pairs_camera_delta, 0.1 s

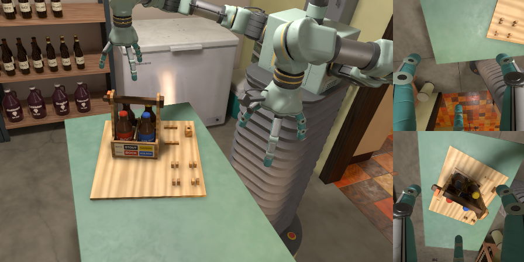R -251 -227 1110, -8 79 60, 100 6 6, 142, tips 0 -82 147, 71 41 146, -71 41 146. L 175 18 743, -8 79 60, -71 -47 52, 142, tips 0 82 147, 71 -41 147, -71 -41 147. Base. Camera 860, 8 -79 -61

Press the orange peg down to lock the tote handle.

done
